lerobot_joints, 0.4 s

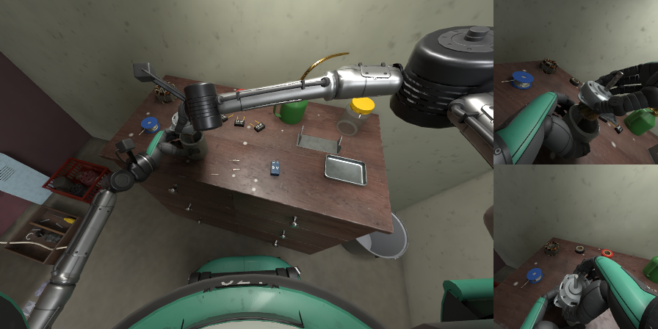R joints 95 15 -101 103 34 -65 132, 510 146 138, 15 55 -82, 97 -26 0, 65, tips 14 8 124, 21 86 125, 4 89 125, -12 85 121, -28 89 109. L joints -6 25 -4 112 62 -27 35, 503 145 53, 32 -87 -38, -94 -35 0, 64, tips 15 -6 125, 21 -85 125, 4 -86 125, -12 -84 121, -28 -83 110. Torso joints 225. Camera 138 -3 500, 52 -3 -85, -5 -100 1
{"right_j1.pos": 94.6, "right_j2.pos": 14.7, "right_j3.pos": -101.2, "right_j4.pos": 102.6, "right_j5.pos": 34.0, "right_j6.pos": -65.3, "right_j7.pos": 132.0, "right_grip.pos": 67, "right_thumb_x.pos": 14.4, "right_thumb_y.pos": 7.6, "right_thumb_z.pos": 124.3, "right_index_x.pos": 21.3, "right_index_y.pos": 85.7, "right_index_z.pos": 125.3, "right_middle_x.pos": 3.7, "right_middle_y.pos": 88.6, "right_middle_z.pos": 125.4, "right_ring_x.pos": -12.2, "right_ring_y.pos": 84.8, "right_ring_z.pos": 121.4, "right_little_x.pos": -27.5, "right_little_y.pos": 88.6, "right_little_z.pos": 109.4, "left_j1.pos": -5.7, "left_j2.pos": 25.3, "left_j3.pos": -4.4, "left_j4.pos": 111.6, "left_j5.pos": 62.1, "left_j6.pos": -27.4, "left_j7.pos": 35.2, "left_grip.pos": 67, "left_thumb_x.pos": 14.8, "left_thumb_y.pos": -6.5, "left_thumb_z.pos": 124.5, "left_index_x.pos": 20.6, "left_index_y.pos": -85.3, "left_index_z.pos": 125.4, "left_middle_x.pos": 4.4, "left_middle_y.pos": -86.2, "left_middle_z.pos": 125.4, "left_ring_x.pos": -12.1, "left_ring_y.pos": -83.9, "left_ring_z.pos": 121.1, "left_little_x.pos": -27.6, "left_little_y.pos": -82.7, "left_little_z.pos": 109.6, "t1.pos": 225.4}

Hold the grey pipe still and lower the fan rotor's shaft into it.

{"right_j1.pos": 92.0, "right_j2.pos": 13.9, "right_j3.pos": -103.2, "right_j4.pos": 100.7, "right_j5.pos": 30.6, "right_j6.pos": -63.8, "right_j7.pos": 133.5, "right_grip.pos": 52, "right_thumb_x.pos": 16.3, "right_thumb_y.pos": 38.6, "right_thumb_z.pos": 119.4, "right_index_x.pos": 20.9, "right_index_y.pos": 68.1, "right_index_z.pos": 123.5, "right_middle_x.pos": 3.8, "right_middle_y.pos": 77.5, "right_middle_z.pos": 124.3, "right_ring_x.pos": -12.4, "right_ring_y.pos": 80.9, "right_ring_z.pos": 121.8, "right_little_x.pos": -27.0, "right_little_y.pos": 89.2, "right_little_z.pos": 108.8, "left_j1.pos": -5.5, "left_j2.pos": 25.3, "left_j3.pos": -4.3, "left_j4.pos": 111.5, "left_j5.pos": 62.2, "left_j6.pos": -27.6, "left_j7.pos": 35.3, "left_grip.pos": 51, "left_thumb_x.pos": 14.6, "left_thumb_y.pos": -38.0, "left_thumb_z.pos": 120.4, "left_index_x.pos": 20.8, "left_index_y.pos": -69.4, "left_index_z.pos": 123.7, "left_middle_x.pos": 4.0, "left_middle_y.pos": -76.2, "left_middle_z.pos": 123.4, "left_ring_x.pos": -11.6, "left_ring_y.pos": -79.3, "left_ring_z.pos": 120.7, "left_little_x.pos": -27.7, "left_little_y.pos": -82.7, "left_little_z.pos": 109.6, "t1.pos": 224.2}
